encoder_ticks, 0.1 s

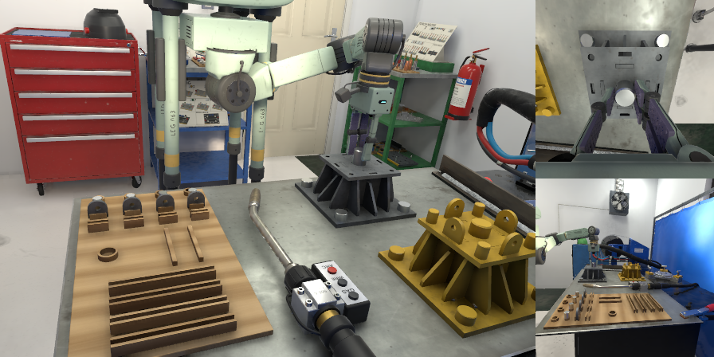R joints -96 104 70 118 68 100 64, 551 219 140, 0 0 -100, -100 1 0, 31. Torso joints 591. Base. Camera 1265 -314 432, -84 36 -40, 36 93 8
952,3234,2844,3396,2818,3185,2775,31,591,0,0,2048

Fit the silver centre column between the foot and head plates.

952,3232,2846,3397,2820,3184,2775,0,591,0,0,2048
